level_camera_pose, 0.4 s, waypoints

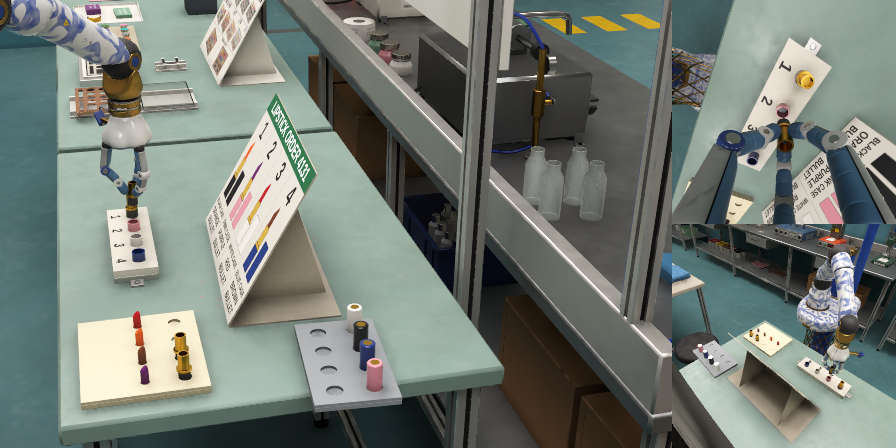R -385 769 1787, 0 100 1, 97 0 24, 12, tips 0 -12 146, 12 7 147, -14 8 147. Base. Camera 883, 0 43 90, 100 0 0
R404692697500600501597500524012t500500500i500500500m500500500 B500500500

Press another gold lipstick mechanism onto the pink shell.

R403701697500600500597500525000t500511495i484494492m516490491
